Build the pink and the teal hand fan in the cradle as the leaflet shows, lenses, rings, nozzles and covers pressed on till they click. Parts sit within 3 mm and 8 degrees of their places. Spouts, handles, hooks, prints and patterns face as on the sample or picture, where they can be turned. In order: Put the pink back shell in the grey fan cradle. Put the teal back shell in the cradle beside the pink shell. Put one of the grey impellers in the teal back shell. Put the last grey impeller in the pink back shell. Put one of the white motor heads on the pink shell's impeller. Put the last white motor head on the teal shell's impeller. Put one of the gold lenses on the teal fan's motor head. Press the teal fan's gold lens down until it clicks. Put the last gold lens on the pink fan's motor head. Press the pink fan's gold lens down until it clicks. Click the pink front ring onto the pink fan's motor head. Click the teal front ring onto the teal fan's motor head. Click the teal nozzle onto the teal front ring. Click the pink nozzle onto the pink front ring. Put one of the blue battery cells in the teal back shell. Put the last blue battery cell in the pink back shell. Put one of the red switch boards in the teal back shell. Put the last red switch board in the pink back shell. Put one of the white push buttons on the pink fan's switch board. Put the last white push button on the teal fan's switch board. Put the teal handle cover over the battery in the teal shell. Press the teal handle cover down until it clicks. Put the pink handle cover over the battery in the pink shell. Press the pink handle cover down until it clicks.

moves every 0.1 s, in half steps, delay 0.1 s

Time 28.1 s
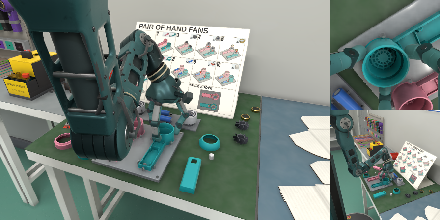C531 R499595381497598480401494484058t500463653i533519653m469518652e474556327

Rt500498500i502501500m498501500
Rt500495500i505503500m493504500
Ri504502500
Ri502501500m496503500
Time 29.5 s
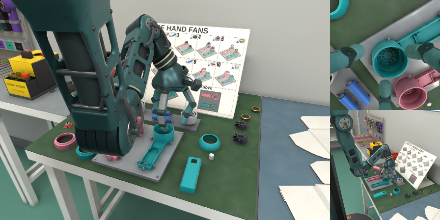C531 R505586381497598483402494483062t500461652i534519652m466519652e476556330

R618498497513492499500
R618506497512492498500
R618514497512492496500
R612522496512492496500
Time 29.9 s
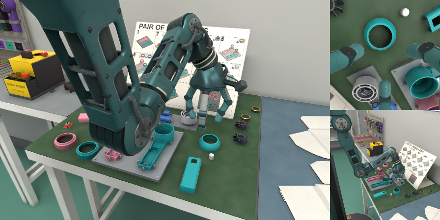C531 R527585381498599490403495477064t500460653i535520653m465520653e483555331

R599526495512492496500
R571526497
R539524499505498498500
R514514502
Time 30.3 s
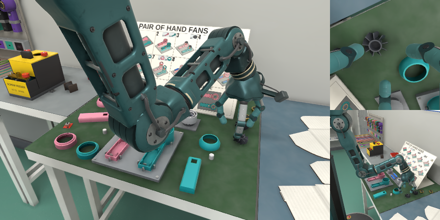C531 R552590380499600498404499472064t500459653i535520652m465520653e490553332

R502506501
hold
hold
R504510502t500503500i498499500m503498500
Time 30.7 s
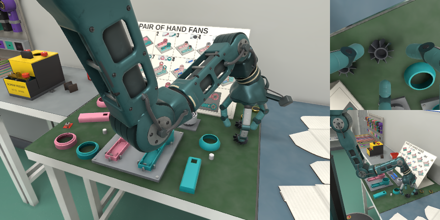C531 R554592380500600500404500471064t500459653i535520652m465520653e490553332

R507522503t500505500i496497500m505497500
R507526503t500505500
R503524503t500505500i496497500m505497500
R502520501t500505500i496498500m505497500
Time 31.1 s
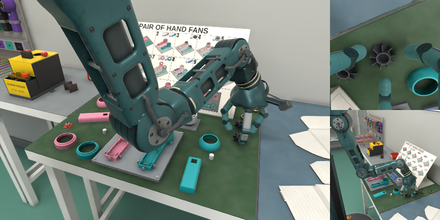C531 R555596380500600500404500471056t500464653i532518652m469518653e491553332

R500514500t500505500i496498500
R500508500t500505500i496498500m505497500
R500506500t500505500i496498500m505497500
Rt500505500i496498500m505497500
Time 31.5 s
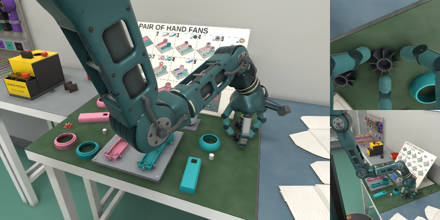C531 R555599381500600500404500471045t500470653i527516652m474515653e490553332

Rt500505500i496498500m505497500
Rt500500499i496498500m500500499
Rt500503499i497498499m505497498
R500498500t500508497i492495496m510494495
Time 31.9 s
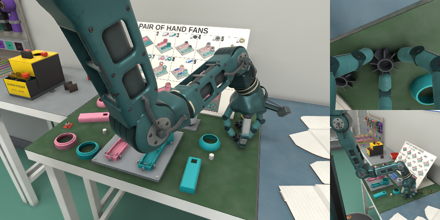C531 R555600381500600500404500471039t500473653i525514653m477514653e490553332

R496484500t500510497i491495496m512493496
R485470500i491495496m511494496
R450460501t500508497
R415454502
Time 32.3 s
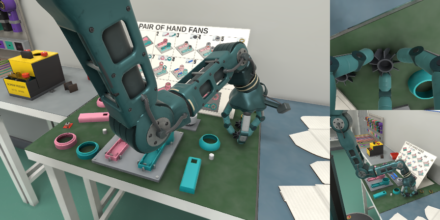C531 R554596381500600500404500471037t500473652i524514652m478513653e490554331

R393456502t500509497i490494496
R383460502t500510496i489494495m512493494
R376468501t500511496i488493495m514492494
R374476500i487492495
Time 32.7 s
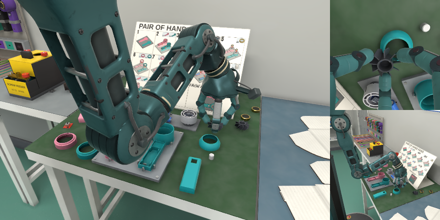C531 R532587381501600500404501471037t500474652i524514652m478513652e480556326

R379484500
R388492499
R418504499m514491494
R451512499
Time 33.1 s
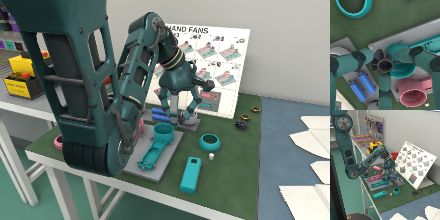C531 R506583381501600500404501471036t500474652i523514652m478513652e474557320

R478512500t500510497i489494496m512493495
Rt500508497i491495496m510494496
R499500502
hold
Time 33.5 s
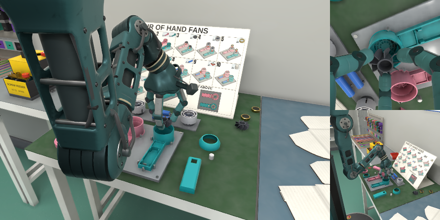C531 R499585381500600500404500471036t500474653i524514652m478513652e473557317

R500502500
R500508500
R498514499
R497516501503500499500
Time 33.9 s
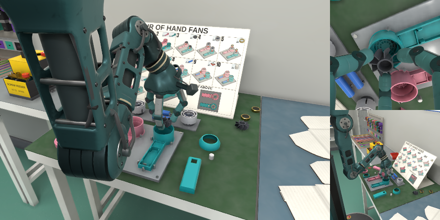C531 R499585381500600500404500471037t500473652i524514652m478513652e473557317

R500516500
R501512498500500500500
R500508500
hold
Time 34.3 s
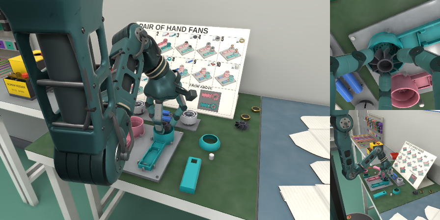C531 R499588381500600500404500471037t500473652i524514652m478513652e473557315

R500502500
hold
hold
Rt500504498i495497498m505497498
Rt500501500i499500500m501500500
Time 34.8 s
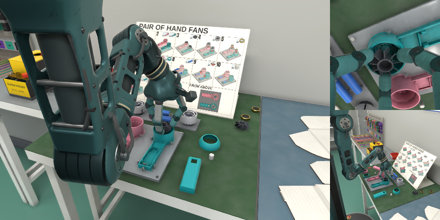C531 R499589381500600500404500471037t500474652i524514652m478513652e473557315

Rt500499500i501500500m499500500
Rt500498500i501501500m499501500
R500500500t500498500i502501500m498501500
Rt500497500i503502500m497501500
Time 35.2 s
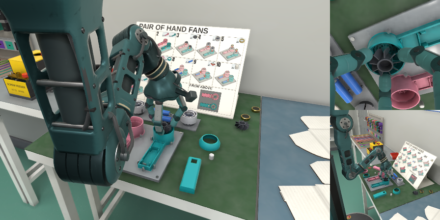C531 R499589381500600500404500471040t500472653i525514652m476514653e473557315

Rm497502500
Ri503502500m497502500
Ri503502500m497502500
Ri499500500
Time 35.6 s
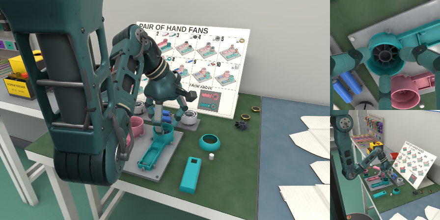C531 R499589381500600500404500471045t500469653i527516652m474515652e473557315

hold
hold
hold
R502488501t500496500i503502500m496503500
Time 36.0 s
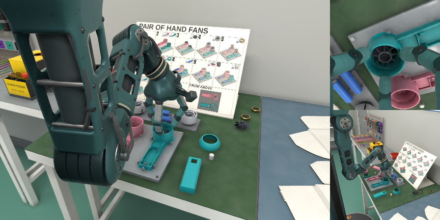C531 R499589381500600500404500471046t500469653i527516652m473516652e473557315

R507476503t500491500i508504500m491505500
R532480511m493504500
R561490519498498499500
R591498526498496499500
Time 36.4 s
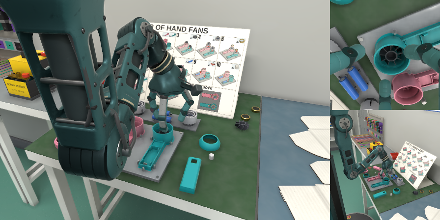C531 R504585382500600500404500471062t500461653i533519652m466520652e473557318

R608506531498496499500
R614508532499496497500
R615510530501496498500
R615510530501494498500
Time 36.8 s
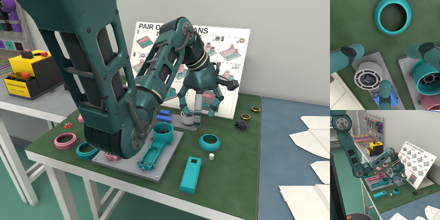C531 R524586388500600499405500468064t500460653i535520652m465520652e480555329

R613510529501494498500
R609512530502494501500
R601516528
R570518518503496499500
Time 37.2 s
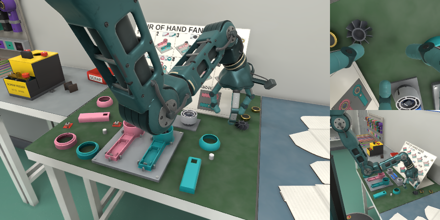C531 R552589395499600499407499464064t500460653i535520652m465520652e493551340

R539518510
R516512504
hold
hold
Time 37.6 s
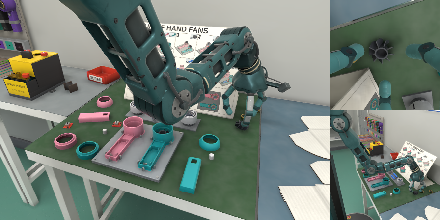C531 R560592397500600500407500463064t500460653i535520652m465520652e499548344

hold
hold
R504510502t500505500i496498500m504498500
R506520502
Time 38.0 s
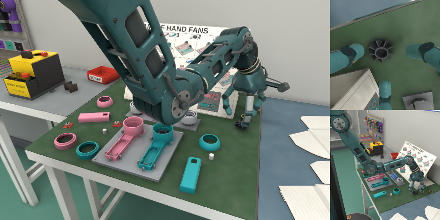C531 R560592397500600500407500463064t500460653i535520652m465520652e499548344

R506526502t500505500m504498500
R506524502t500505500i496498500m504498500
R504520502t500505500i496498500m504498500
R500514500t500505500m504498500
